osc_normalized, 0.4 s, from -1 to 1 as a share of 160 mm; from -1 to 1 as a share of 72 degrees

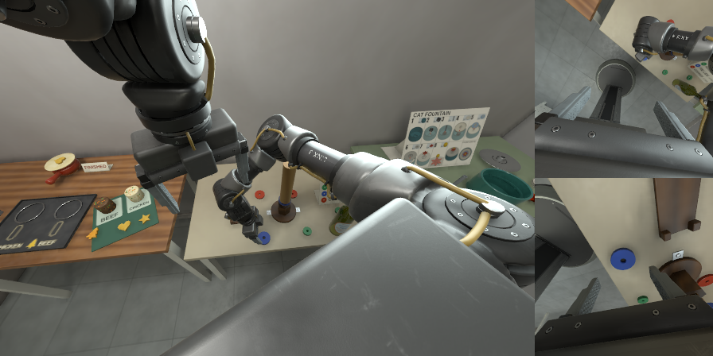R 399 -164 761, -16 -27 -95, 87 -50 0, 85. L 314 -44 1252, 0 0 -100, 0 -100 0, 110. Base. Camera 116 -39 1493, 55 -32 -77, -50 -86 0

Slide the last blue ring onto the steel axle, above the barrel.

[-0.008, -0.008, -0.044, 0.000, 0.000, 0.000, -0.55, 0.000, 0.000, 0.000, 0.000, 0.000, 0.000, -1.00, 0.000, 0.000, 0.000]
